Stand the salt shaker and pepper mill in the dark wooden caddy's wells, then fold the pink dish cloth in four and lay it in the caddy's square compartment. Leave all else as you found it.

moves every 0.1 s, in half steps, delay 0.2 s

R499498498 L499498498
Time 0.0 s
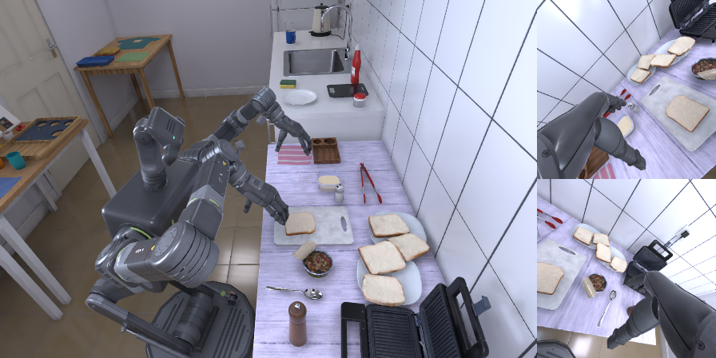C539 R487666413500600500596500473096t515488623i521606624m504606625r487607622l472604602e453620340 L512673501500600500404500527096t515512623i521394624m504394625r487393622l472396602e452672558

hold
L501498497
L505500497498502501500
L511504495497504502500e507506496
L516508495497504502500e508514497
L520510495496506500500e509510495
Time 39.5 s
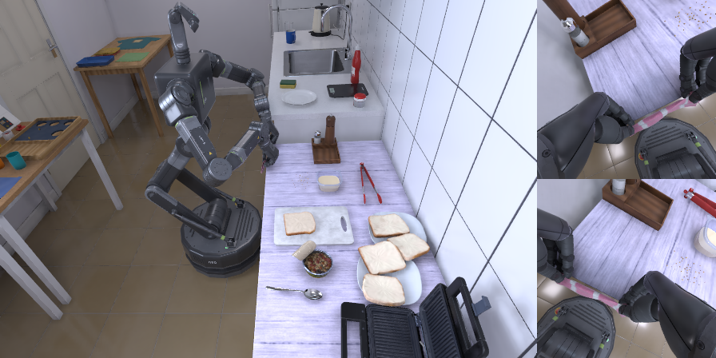C539 R486734572458587524590544497000t514540625i521553626m504551626r488547622l472549610e440689496 L487734606456588482411455503000t515459625i522447626m503449625r488453622l473451609e471676693

R564500498 L564500498
R562500497 L563500499
R557498498 L558500499
R548498498 L548498498
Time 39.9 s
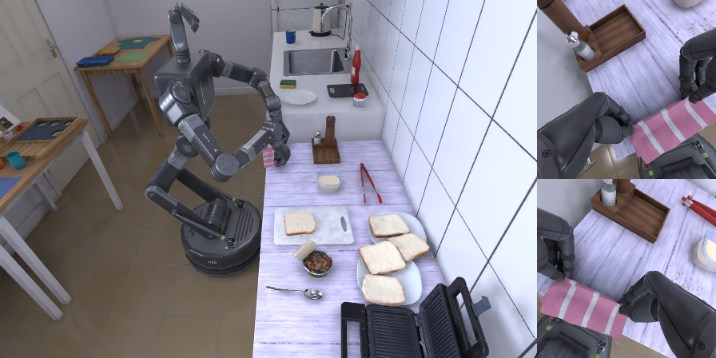C539 R501735572457587524589545497000t514540625i521553626m504551626r488547622l472549610e447687501 L502734606456588482411455503000t515459625i522447626m503449625r488453622l473451609e474673690

R534498498e521488511 L535498500
R521498499 L521498499
hold
L500498500
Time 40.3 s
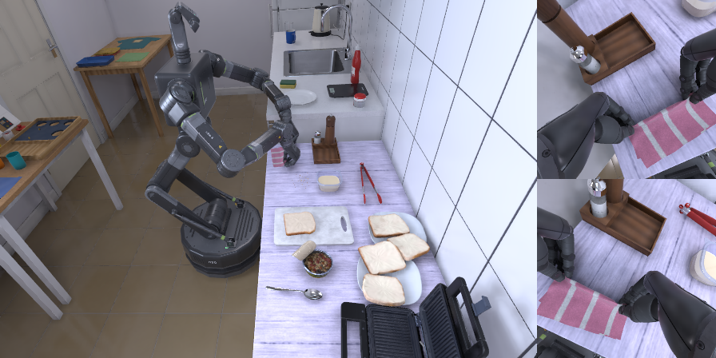C539 R509735571458587524590544497000t514540625i521553626m504551626r488547622l472549610e451685504 L510735605456588482411455503000t515459625i522447626m503449625r488453622l473451609e476673687

hold
hold
Rt501510496i500492497r500501500l500501500 Lt501491497i499508497m501502499r500499500l499500500
Rt501501499i500501500m500505500r499509501l498508501 Lt500500498i499499499m500494500r499491501l498492501
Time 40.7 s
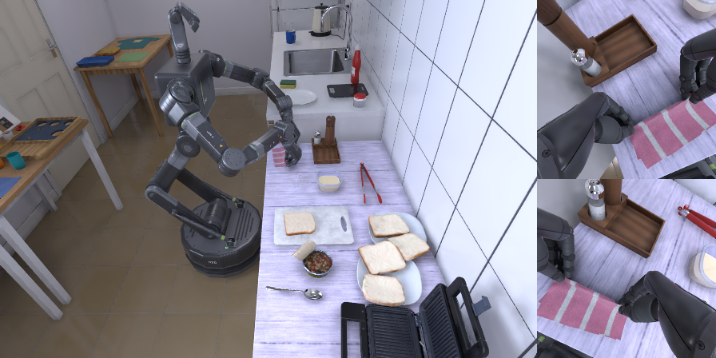C539 R510735571458587524590544497000t514540625i521553626m504551626r488547622l472549610e451685504 L511735605456588482410456503000t515459625i522447626m503449625r488453622l473451609e476673687

Rt501487499i500515501m500517500r499521502l498520501 Lt500514499i500484501m500483500r499479501l498483501
Rt500480499i499520499m500522500r499523501l499522500 Lt500521499i499480499m500479500r499476500l500476500
Rt500480500i500518500r501514499l502519499 Lt500520500i500482499m500483500r501484499l501484499
Ri500510499m500509500r501507499l503509499 Lr501490499l501492499
Rt500496500i500503499m500505500r501507499l501505499 Lt500504500l501495499
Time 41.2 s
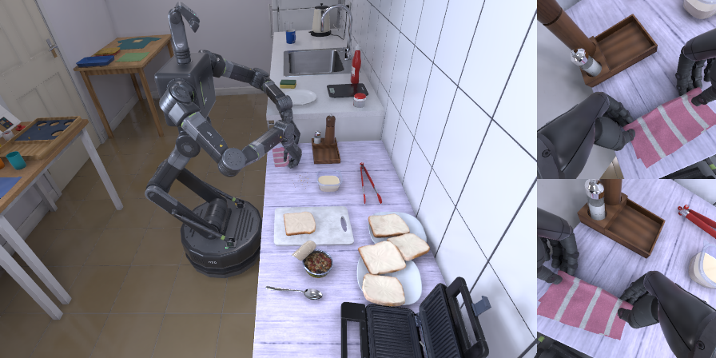C539 R510735571458587524590544497032t515524624i521571626m504570625r487568622l471572610e451685504 L511735605456588482410456503033t515477624i521429626m504429625r487430622l471429610e476673687

Ri500501499m500505500r500508499
L499498498
Rm500504501r500506500l500501500 Lm501498500
Rm500504501 Lr500498500
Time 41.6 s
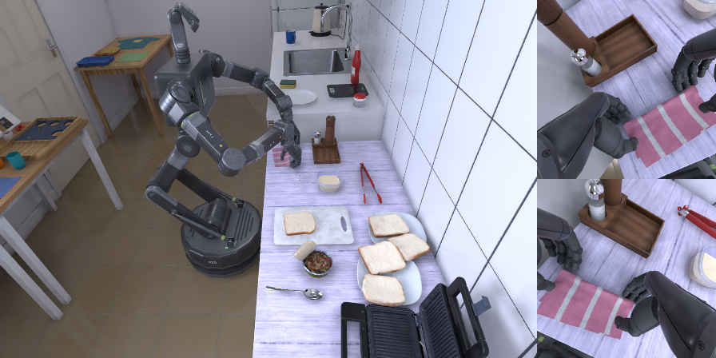C539 R510734571458588524590544497039t515520624i521574625m504573624r488574621l472576609e451685504 L511734605456588482410456503040t515481624i521426625m504427625r488426621l472424609e476673687

Rr500505501 L500498500
R499498498 L500496500m500498501
R499496498m501504501 L500492500
R500490500r499504501 L498488501m499500500
R498478501r499502501 L497478499r500501500
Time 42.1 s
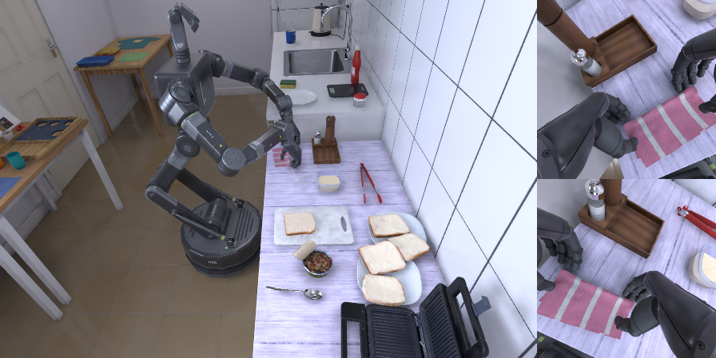C539 R510734571458588524590544497041t515519624i521574625m504576625r488577621l472577609e452685504 L511734605456588482410456503041t515481624i521426625m505424626r488424621l472424609e477672687

R497466502m500499500r499499501 L497464499499502498500m500501500
R497460502502496499500m499497500r500497500 L497452499501504497500m500501500
R497462502501490497500r500497500 L498446501501508494500
R495472508503482493500 L497440502502514487500e508468514
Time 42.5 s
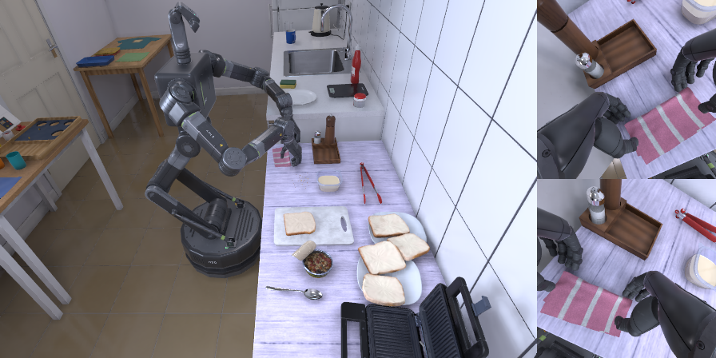C539 R510728572458588524590544498041t515519624i521574625m504576626r487577622l472577609e453683503 L511728605457588482410457504040t515481624i521426625m504425625r488425621l472424609e477670688

R493482511504474491500r500498500 L498436504502522480500
R490492514503466489500 L497434507503526475500
R489496516503464489500 L496436505503528475500
R489498516504464488500 L497434507503528475500
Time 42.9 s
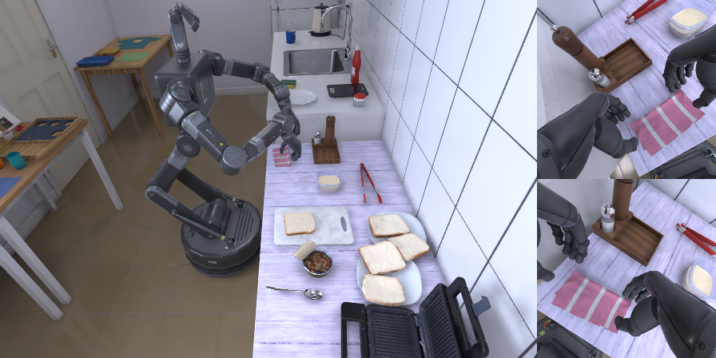C539 R509725573459589519591539511040t515519624i521574625m504575626r487575622l472577609e453682502 L511717606464593488407466514040t515481624i521426625m504426625r488425621l472424609e479664692

R491496515506464487500 L496434505503530475500
R490498514504464488500 L495436508503528475500
R488498515503464486500 L495436508503528475500
R489496516503464486500 L497440514503526475500
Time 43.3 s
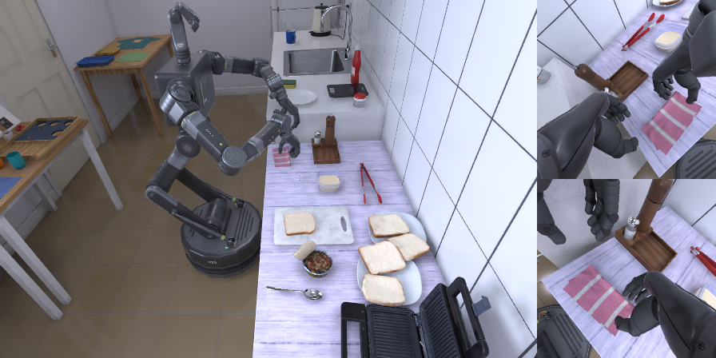C539 R507724576463592512588530537040t515519624i521574625m504575626r487575622l472577609e452682502 L511703608481598496407484533040t515481624i521426625m504426625r488425621l472424609e478658696

R488496515504464488500 L500448526503524479500e484466536
R490496514504464488500 L505462551502518485500
R490498514504464488500 L511478575500510493500
R489498516504464488500 L515490592
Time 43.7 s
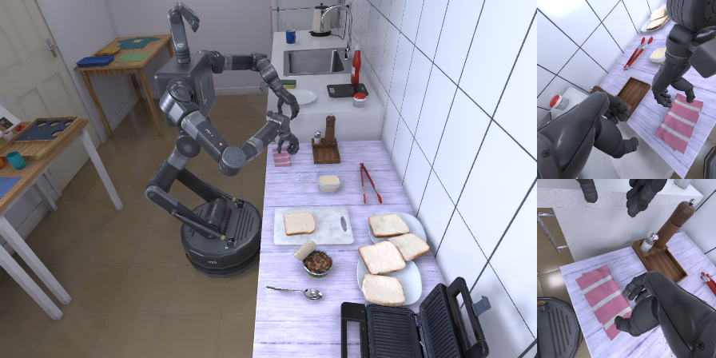C539 R505724579471596504576520562040t515519624i521574625m504575626r487575622l472577609e452682501 L512691614499600500414499550040t515481624i521426625m504426625r488425621l472424609e474651704

R489498516504464488500 L515496592500500500500
R488498515504464488500 L513498570
R488496512504464488500 L507498542
R490496511504462488500
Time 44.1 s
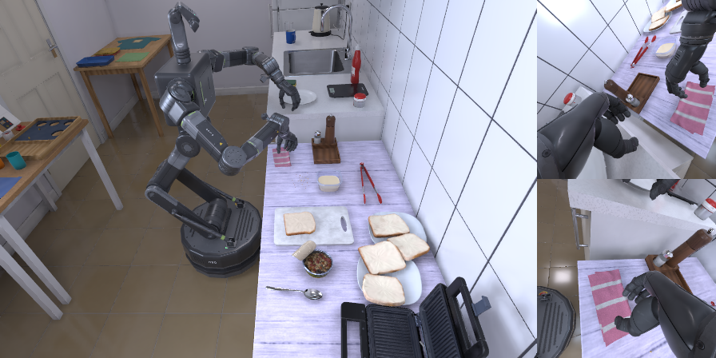C539 R504724582478598500561513578040t515519624i521574625m504575626r487575622l472577609e453681501 L515690631500600500414500551040t515481624i521426625m504426625r488425621l472424609e462648716

R490498511506464487500 L499498503
R488498512506464487500
R487498513504464488500
R488496515503464486500
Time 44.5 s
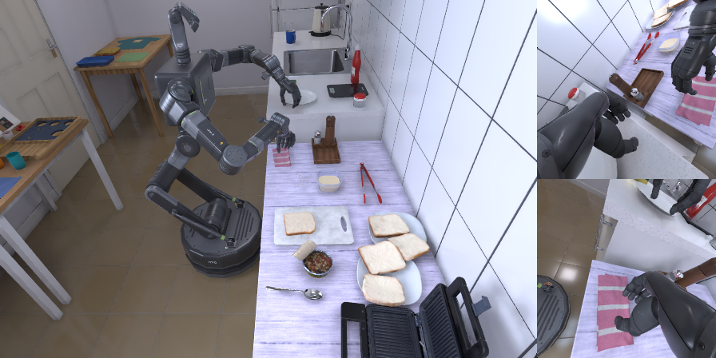C539 R502724585489599499535505593040t515519624i521574625m504575626r487575622l472577609e453681502 L516690635500600500414500552040t515481624i521426625m504426625r488425621l472424609e461647718

R488498512504464488500
R490502511504468491500
R493506507502476492500
R495510503501486494500
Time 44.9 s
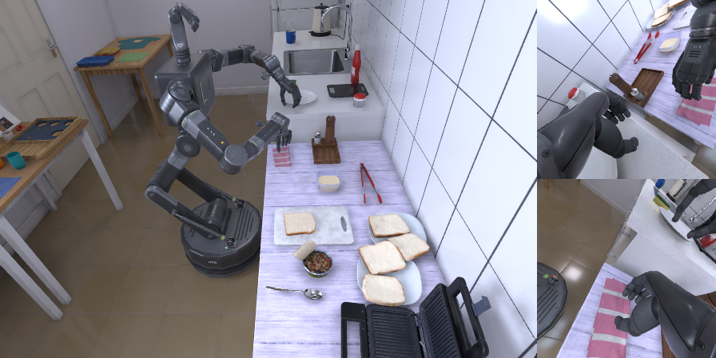C539 R500724588496600499513501599040t515519624i521574625m504575626r487575622l472577609e454681503 L516690635500600500414500551040t515481624i521426625m504426625r488425621l472424609e461647718

R496508500501494497500
R497504499
hold
hold
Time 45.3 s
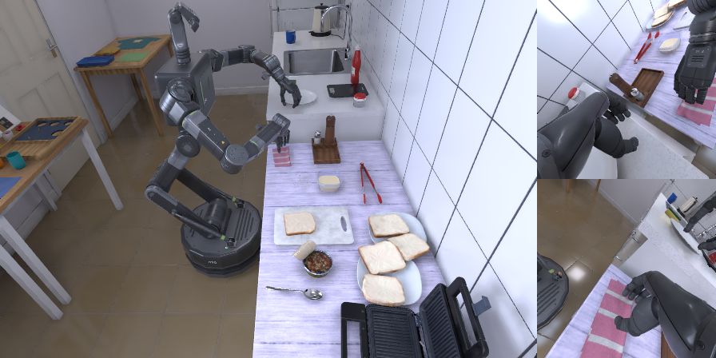C539 R500726589500600500504500600040t515519624i521574625m504575626r487575622l472577609e454682504 L516690635500600500414500551040t515481624i521426625m504426625r488425621l472424609e461647718

hold
R496506498500498500500
R495518496500496500500
R491534494500492500500
R490542492502490499500
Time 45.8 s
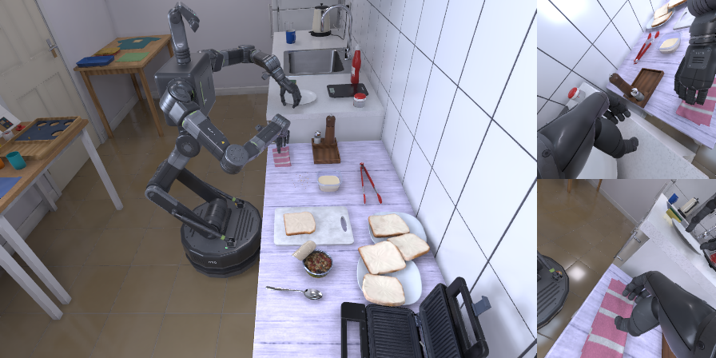C539 R500728589500600500503500600040t515519624i521574625m504575626r487575622l472577609e454682504 L516690635500600500414500551040t515481624i521426625m504426625r488425621l472424609e461647718

R491540494502492499500
R494530494500494500500
R493518497
R496510498
